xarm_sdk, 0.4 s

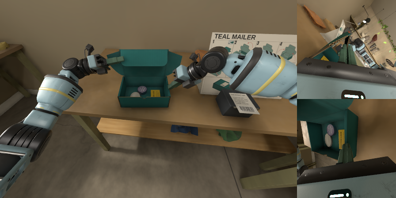R 618 -106 92, 28 53 -80, 22 -85 -48, 0. L 678 119 196, 14 -98 14, -75 -2 66, 2. Base. Head 0 48. Camera 225 0 438, 67 0 -74, 0 -100 0
right.set_servo_cartesian([617.6, -105.6, 91.7, -149.2, -20.6, 2.7])
right.set_gripper_position(0)
left.set_servo_cartesian([677.6, 119.2, 196.5, 78.5, -47.3, 16.8])
left.set_gripper_position(17)
base.move(0.0, 0.0, 0.0)
head.move(0.1, 47.9)

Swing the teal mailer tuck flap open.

right.set_servo_cartesian([616.7, -104.6, 83.7, -149.7, -20.1, 2.9])
right.set_gripper_position(24)
left.set_servo_cartesian([663.9, 117.2, 222.7, 87.9, -10.9, 12.0])
left.set_gripper_position(34)
base.move(0.0, -0.1, 0.0)
